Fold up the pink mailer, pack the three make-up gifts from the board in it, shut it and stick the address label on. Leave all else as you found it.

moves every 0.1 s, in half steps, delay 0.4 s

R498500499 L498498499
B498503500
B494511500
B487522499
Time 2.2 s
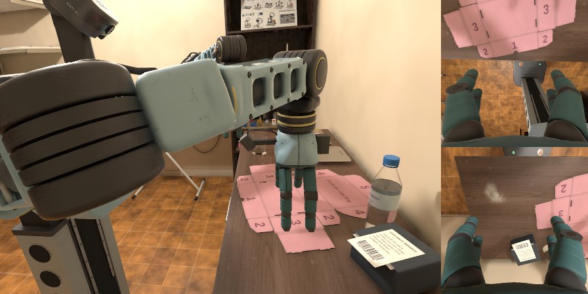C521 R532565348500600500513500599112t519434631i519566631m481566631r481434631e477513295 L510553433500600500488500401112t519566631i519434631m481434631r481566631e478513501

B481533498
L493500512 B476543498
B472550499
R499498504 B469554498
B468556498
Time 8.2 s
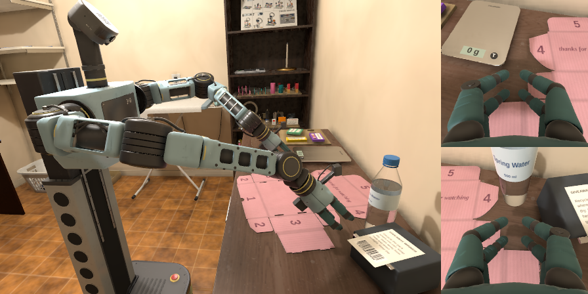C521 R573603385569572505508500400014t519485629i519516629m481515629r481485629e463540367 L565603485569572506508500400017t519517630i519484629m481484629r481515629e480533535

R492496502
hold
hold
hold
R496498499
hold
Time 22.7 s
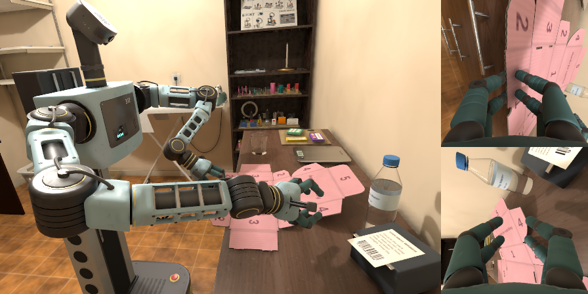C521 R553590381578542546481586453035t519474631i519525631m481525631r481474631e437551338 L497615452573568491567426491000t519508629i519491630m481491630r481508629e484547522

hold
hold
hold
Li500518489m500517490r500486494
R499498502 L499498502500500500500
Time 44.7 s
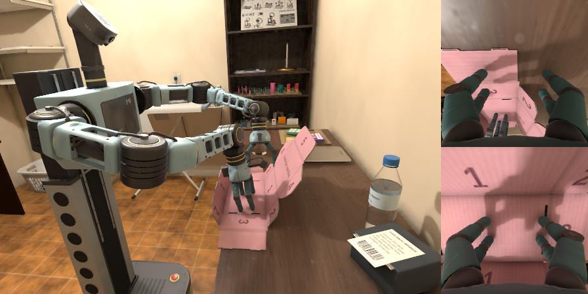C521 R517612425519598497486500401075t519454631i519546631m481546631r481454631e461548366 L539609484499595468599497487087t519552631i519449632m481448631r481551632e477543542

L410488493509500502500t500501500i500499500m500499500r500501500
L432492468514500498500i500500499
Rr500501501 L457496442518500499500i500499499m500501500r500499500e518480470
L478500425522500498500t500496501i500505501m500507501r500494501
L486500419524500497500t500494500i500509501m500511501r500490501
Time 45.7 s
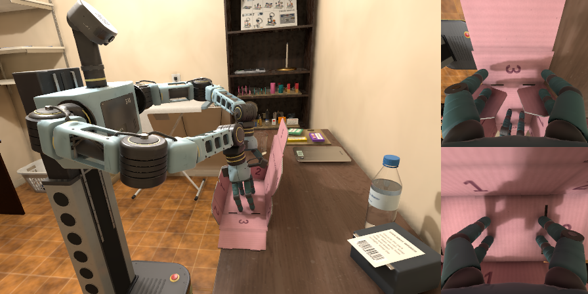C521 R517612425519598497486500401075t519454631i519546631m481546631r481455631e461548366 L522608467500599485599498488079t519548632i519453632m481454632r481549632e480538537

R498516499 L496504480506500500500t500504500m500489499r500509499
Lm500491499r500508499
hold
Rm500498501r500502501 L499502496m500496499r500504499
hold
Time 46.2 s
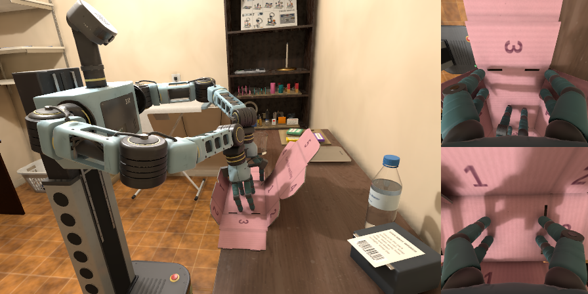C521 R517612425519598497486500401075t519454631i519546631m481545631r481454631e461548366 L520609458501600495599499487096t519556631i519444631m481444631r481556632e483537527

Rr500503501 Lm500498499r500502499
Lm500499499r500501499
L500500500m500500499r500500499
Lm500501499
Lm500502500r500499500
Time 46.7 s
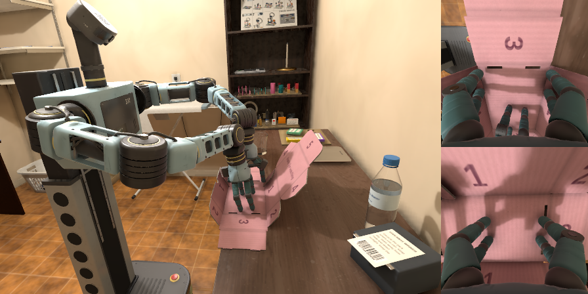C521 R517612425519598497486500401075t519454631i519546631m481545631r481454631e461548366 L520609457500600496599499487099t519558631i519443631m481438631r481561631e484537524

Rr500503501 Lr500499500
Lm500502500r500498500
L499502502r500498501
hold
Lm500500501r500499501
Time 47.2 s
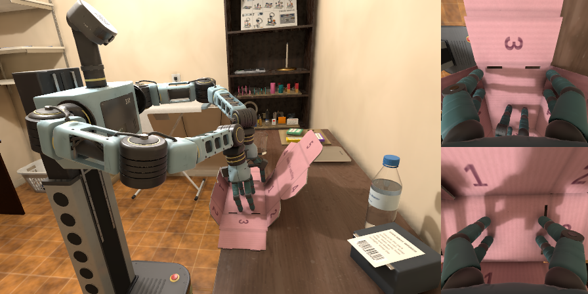C521 R517612425519598497486500401075t519454631i519546631m481546631r481454631e461548366 L520609457500600496599499487099t519558631i519443631m481440630r481560630e484537525

Rm500498502
hold
Rr500504501 L499500498
Rm500498501 L501500502t500496500i500504500m500504500r500496500
L502494520494500502500t500496501i500506501m500505501r500495501
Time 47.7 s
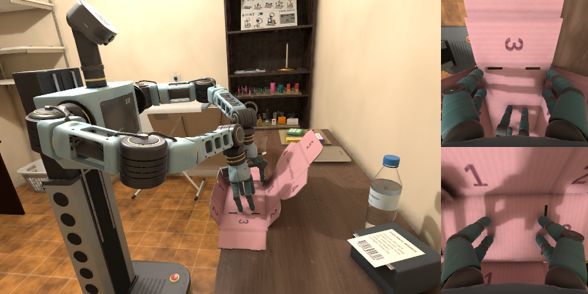C521 R517612425519598497486500401075t519454631i519546631m481546631r481454631e461548366 L520610458500600496599499487099t519558631i519443631m481442631r481558631e484537525

L506486546486500502500t500491501i500513502m500513502r500487502
L508476569482500497500t500487501i500520501m500520501r500480501
L510466583484502488500t500488501i500519501m500518501r500482501
L507440573488514481500t500488500i500518499m500517499r500482499
L503416553494530475500t500488498i500514497m500514497r500486497
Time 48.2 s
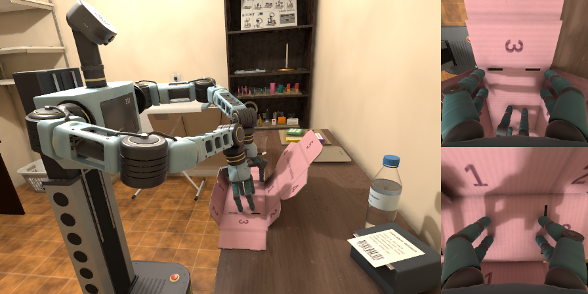C521 R517612425519598497486500401075t519454631i519546631m481545632r481454631e461548366 L520609460500600493599499487089t519553632i519448632m481448632r481552632e483537528

L501418525502550472500t500501498i500492498m500493498r500507498e475460541
L499436502511566474500t500502499i500491499m500491499r500509499e488466516
L497458490517576474500
Rm500497500 L495468485520580475500t500498500i500499500m500499500r500501500
L495474483520580477500
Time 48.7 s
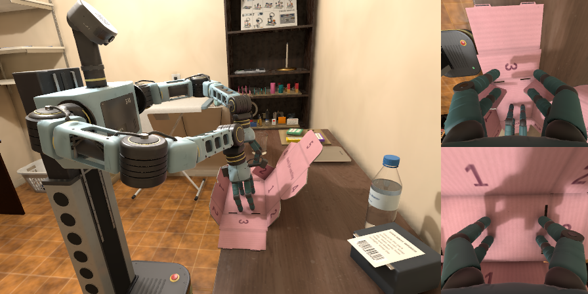C521 R517612425519598497486500401075t519454631i519546631m481546631r481455631e461548366 L522597473511598484595485474050t519536631i519470631m481470631r481530631e476533545

L495480483523580479500t500495500i500505500m500504500r500495500
L496490478524580482500t500498500i500502500m500502500r500498500
L497502476525580486500t500494500i500509499m500508499r500492499
L496510474528580489500i500505500m500505500r500495500
L496514474528580489500t500495500i500505500m500505500r500495500
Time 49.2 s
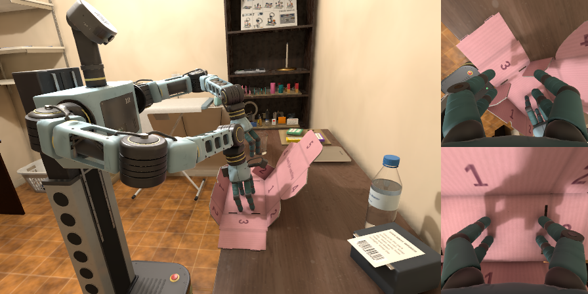C521 R517612425519598498486500401075t519454631i519546631m481546631r481454631e461548366 L522590471520597488564477427059t519537631i519462631m481462631r481537631e475529545

L496514472528582489500t500495500i500504500m500505500r500495500e515492466
L494514473529578491500i500505499m500506499r500495499e513488467
L496510480521558494500i500503500m500503500r500497500
L498506488511534497500t500495499i500507499m500507499r500493499
Lt500499500i500500501m500500501r500500501
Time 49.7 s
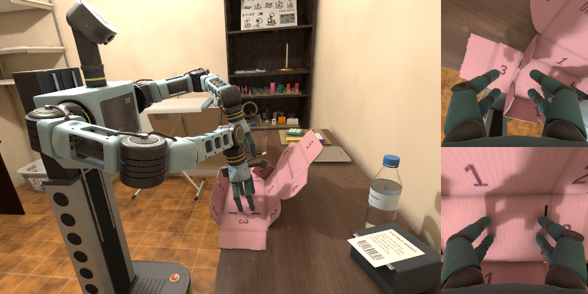C521 R517612425519598498486500401075t519454631i519546631m481546631r481454631e461548366 L521591466524597494513490401045t519531631i519469631m481469631r481531631e478528539

Lm500499500
Rm500497501 Lt500502501
Lr500502500
L510502497t500498499i500503499m500503499r500496499
L527508494t500493498i500511497m500511498r500488497
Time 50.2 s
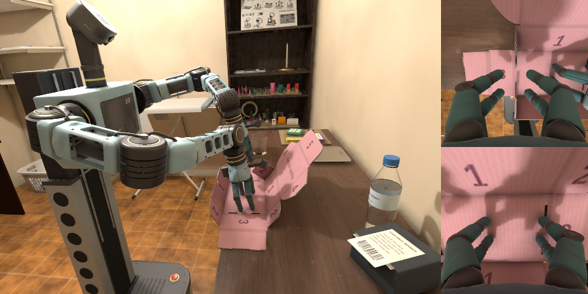C521 R517612425519598498486500401075t519454631i519546631m481546631r481454631e461548366 L521592464525597496487500401036t519526631i519474631m481474631r481526631e479527536

L543514489t500495500i500505500m500504500r500495500
L548522488t500496501i500504501m500503501r500497501
L541532490t500497501i500502501m500503501r500498501
L525542493t500496501i500504501r500496501
Rr500505501 L511542497t500495500i500504500m500504500r500496500
Rr500505501 L504530499t500496499i500505499m500505499r500495499
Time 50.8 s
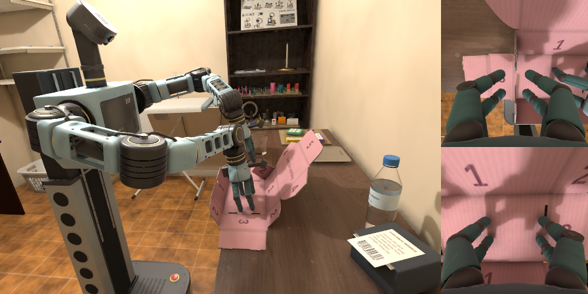C521 R517612425519598498486500401075t519454631i519546631m481546631r481454631e461548366 L525594463525597496487499401027t519523630i519479630m481478630r481521630e481528533

Rm500497502r500505500 Lt500498500i500501500m500502500r500499500
hold
Lt500496500i500504500m500504500r500496500
Lt500495500r500495500
Rm500496501 Lt500494500i500505500m500504500r500495500
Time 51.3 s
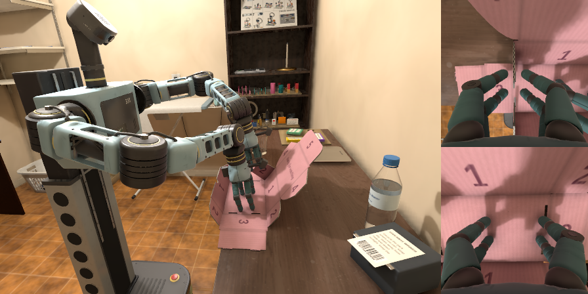C521 R517612425519598498486500401075t519454631i519546631m481546631r481454631e461548366 L529601462525597496487499401018t519517631i519483631m481483631r481517631e482531530

Lt500495500i500504500m500504500r500495500
Lt500495500i500504500m500504500r500495500
Lt500495500i500504500m500504500r500495500
Lt500495500i500504500m500504500r500495500
Rm500496500r500505501 Lt500496500i500505500m500504500r500495500
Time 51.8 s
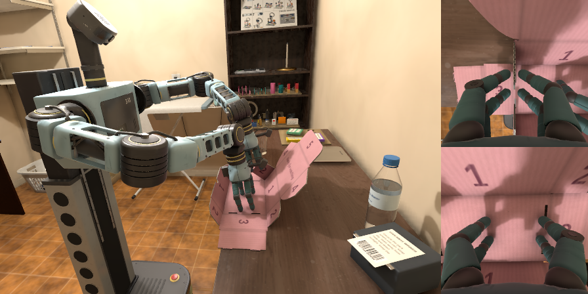C521 R517612425519598497486499401075t519454631i519546631m481546632r481454631e461548366 L529601462525597496487499401008t519512631i519487631m481487631r481512631e482532531

Lt500500499i500499500m500504501
Lm500504501
L499500498t500496498i500506498m500503499r500496498
Lt500489496i500516493m500512493r500487493
Lt500484493i500523488m500520488r500478487
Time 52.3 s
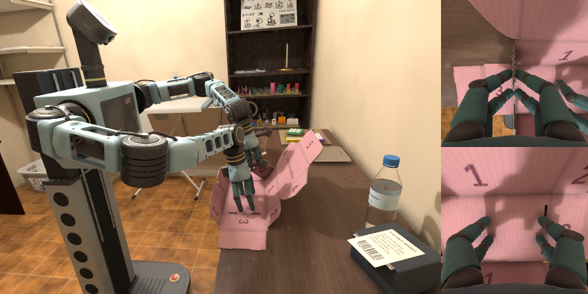C521 R517612425519598497486499401075t519454631i519546631m481546631r481454631e461548366 L529601462525597496487499401000t519507632i519490632m481492631r481506631e482532531

Lt500483491i500525486m500522486r500476485
L494502500m500521487r500477486
L482504501t500485492
Rr500505502 L470510503
Rr500506502 L462516505
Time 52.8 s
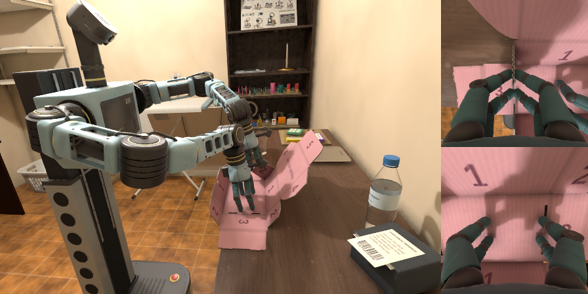C521 R517612425519598497486500401075t519454631i519546631m481546631r481454631e461548366 L529601462525597496487499401000t519504631i519491631m481494630r481504631e482532530

L464516505
L476512503
Lt500491496i500515493m500512494r500487493
Lt500499500i500501500m500501500r500499500
Lt500502500i500498500m500498500r500502500
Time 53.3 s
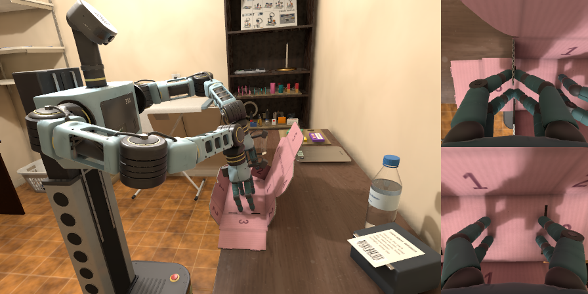C521 R517612425519598498486500401075t519454631i519546631m481546631r481454631e461548366 L524603462526597496487499401000t519504630i519491631m481494630r481504631e481532533

Lt500504500i500496500m500496500r500504500
Rr500506501 Lt500510499i500492499m500492499r500510499
Rm500496501r500506500 Lt500511500i500492499m500493500r500509500
Lt500507500i500496499
Li500499500
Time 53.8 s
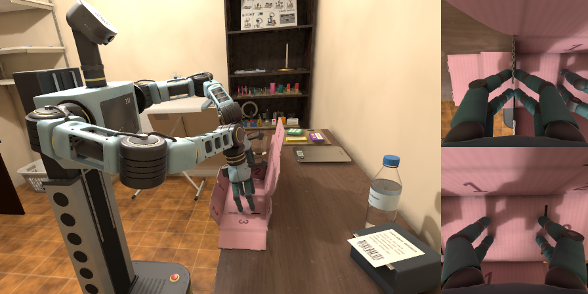C521 R517612425519598498486501401075t519454631i519546631m481546631r481454632e461548366 L523604463525597496487499401002t519507631i519489632m481491631r481507631e481532533

Li500502500r500502500
hold
L498502499i500501500
L496510499
Rm500496502 L492516500
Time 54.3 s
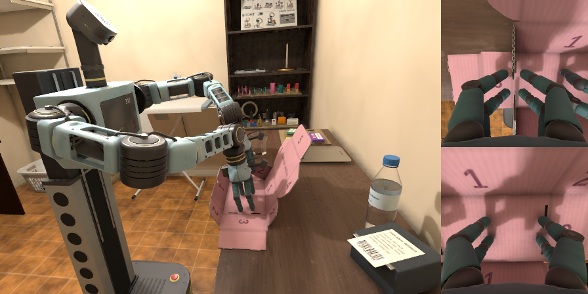C521 R517612425519598497486500401075t519454631i519546631m481546631r481454631e461548366 L523604463525597496487499401017t519516631i519483631m481485631r481516631e481532533

L490520501
L490518501
Rm500495501
hold
hold
L499502498
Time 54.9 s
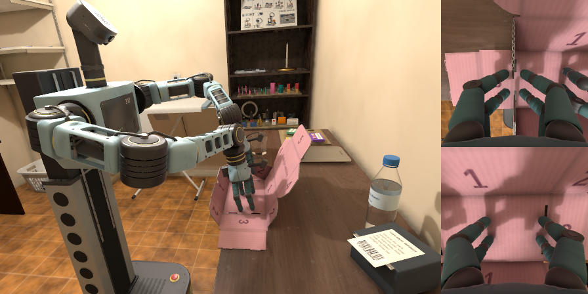C521 R517612425519598497486500401075t519454631i519546631m481546631r481455631e461548366 L522606463525597496487499401016t519516631i519484631m481485631r481516631e481533534

hold
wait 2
L502494499506500525500t500499499i500503499m500502499r500497499
L502490499508500548500t500495499i500508498m500507498r500492498
Rm500495500 L501488498506500548500t500496500i500504500m500504500r500496500
Li500503501r500497501
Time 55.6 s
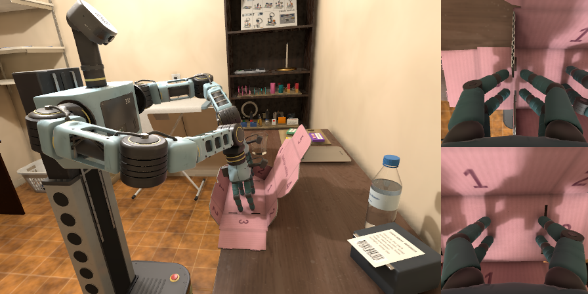C521 R517612425519598497486500401075t519454631i519546631m481546631r481454631e461548366 L521607463525597496487499401016t519516631i519484631m481485631r481516631e481534534

Lt500497501i500502501m500502501r500498501
Rr500506501 Lt500497501i500503501m500503501r500497501
Lt500496500i500505500m500504500r500495500
Lt500495500i500505500m500504500r500495500
Lt500495500i500505500m500505500r500495500
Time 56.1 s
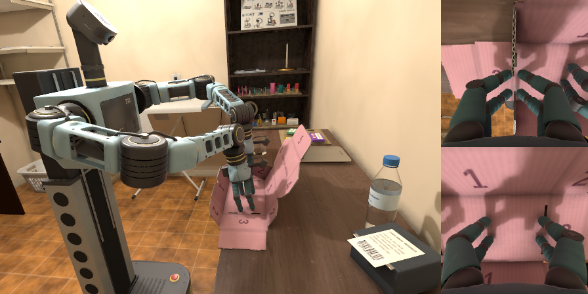C521 R517612425519598497486500401075t519454631i519546631m481546631r481454631e461548366 L521606463503600500487500401007t519512630i519489631m481489630r481511631e483535528

Lt500497499i500506498m500505498r500494498
Lt500492496i500514493m500514493r500486493
Lt500487492i500522486m500521487r500479487
Li500522487m500521487r500479487
Lm500521488
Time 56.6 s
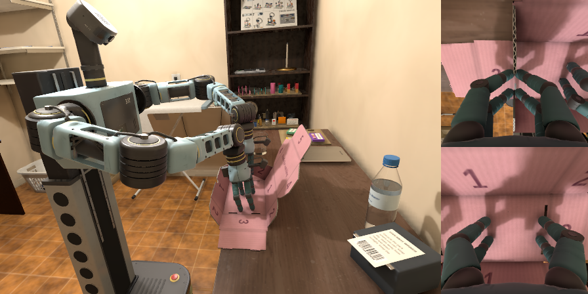C521 R517612425519598497486500401075t519454631i519546631m481546631r481454631e461548366 L521606463502600499487500401000t519508632i519492632m481492632r481508632e483535528

Li500520488
Rr500507501 L499500498
Rm500495501 L495506497499500496500
L491514497500500492500
L488520495498500488500
L486526494498500488500
Rm500495502 L484532494498500488500
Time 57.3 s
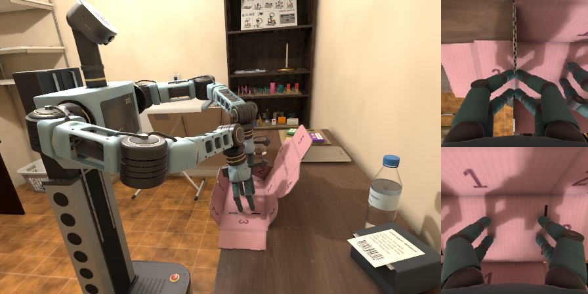C521 R517612425519598497486500401075t519454631i519546631m481546631r481454631e461548366 L521606463502600500487500401000t519507630i519494631m481493630r481506631e483535528

L484536494498500488500
L486538496498500488500
L489538497498500488500
Lm500519489
Rm500496501
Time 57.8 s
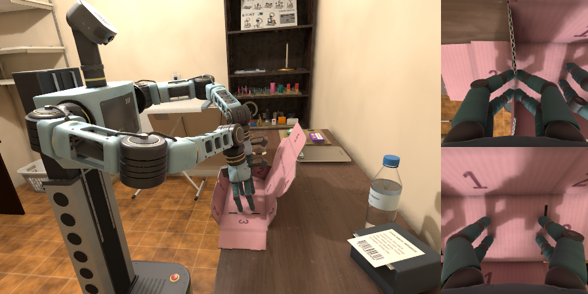C521 R517612425519598497486500401075t519454631i519546631m481545631r481454631e461548366 L520608462510600498487500401000t519507630i519494630m481494630r481507630e482535529

Rr500508501 Li500518490m500518490
hold
hold
L495510497i500517491m500517491
Rm500497500 L494508493t499488494i500516492m500516492r500480489
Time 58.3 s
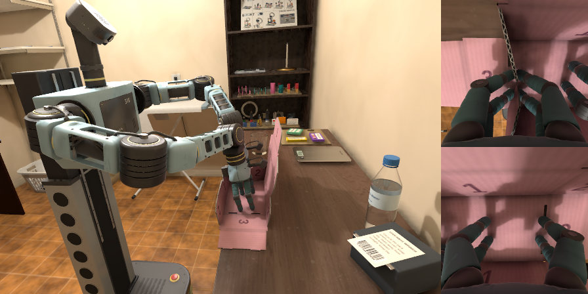C521 R517612425519598497486500401075t519454631i519546631m481545632r481454631e461548366 L518612460518598497487499401000t519508630i519495630m481494630r481508631e482536530

L495512489501500504500t499488495i500515493m500515493r500481490
Rr500509501 L495516489502500506500t499489495i500514493m500514493
L495522491502500508500r500482491
R498508499499502498500t500503500i500497500m500495500r500507500 L495526491501500510500i500514493
R487476498500502494500i500495500m500493500r500506500 L496526493t500490495i500515492r500484492
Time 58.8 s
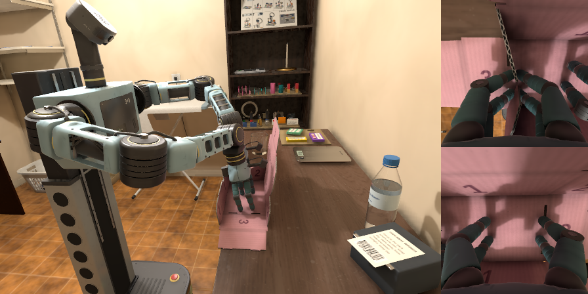C521 R517612425519598497486500401075t519454631i519546631m481545631r481454631e461548366 L518612460518598497487499401000t519508630i519494630m481494630r481508631e482536529

R476436497502508491500t500507500i500489500m500487500r500512500 L494526495500500506500i500515493r500485493
R468406484512528492500t500511499i500483499m500482499r500517499
R462398472524552495500i500487499m500487499r500512499
R460410458531570499500t500498500i500504500m500505500r500495500
R458426450534580502500t500495500i500508500m500509500r500491500
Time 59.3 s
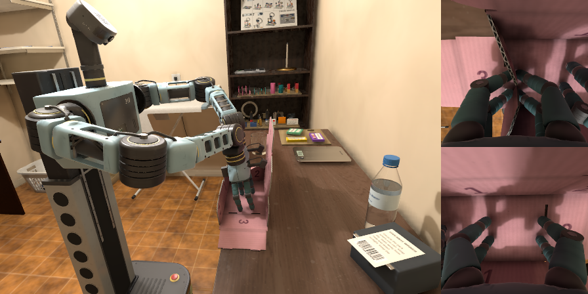C521 R516611425521598497486500401070t519457631i519543631m481542631r481459631e460547364 L518613458513599498487500401000t519508630i519494630m481491630r481506630e483537527

R456452444533582507500
R453478441532584509500t500499500i500503500m500503500r500497500
R452494439531584512500t500501500
R452502437529584514500i500499500m500499500r500501500
R452504437529584514500t500505500i500493500m500493500r500507500
